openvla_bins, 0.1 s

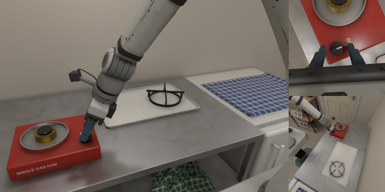R -168 99 599, -47 79 39, -5 -47 88, 50. Camera 464, 3 -88 -47

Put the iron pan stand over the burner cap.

135 119 133 128 139 132 117
